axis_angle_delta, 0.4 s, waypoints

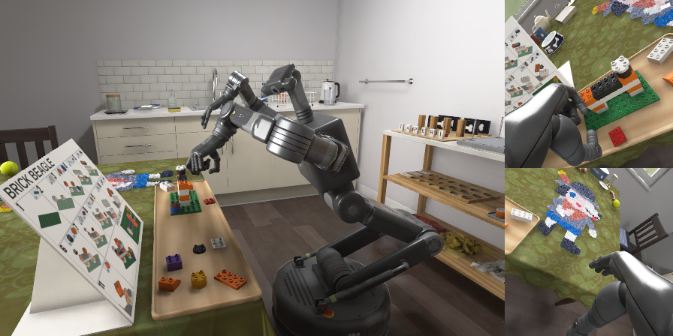R 473 -244 206, 0 0 -100, 100 0 0, 96, tips 15 -12 123, 21 106 124, 4 106 125, -13 107 122, -28 104 102. L 533 193 103, 0 0 -100, -97 -23 0, 16, tips 17 -25 107, 17 -69 108, 7 -43 75, -9 -40 66, -21 -39 59. Base. Camera 507 1195 403, -13 -96 -27, -99 14 -2

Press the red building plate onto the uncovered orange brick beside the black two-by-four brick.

right position: 0.0 0.0 0.0; rotation: -0.91 0.41 -0.01 0.1
left position: -1.2 -0.6 -5.0; rotation: 0.05 0.02 1.00 2.2; gripper: 2.0; thumb: 0.0 0.3 -0.1; index: 0.0 -0.2 0.0; middle: 0.0 0.0 0.0; ring: 0.0 0.0 0.0; little: 0.0 0.0 0.0
base: 0.0 0.0 0.0
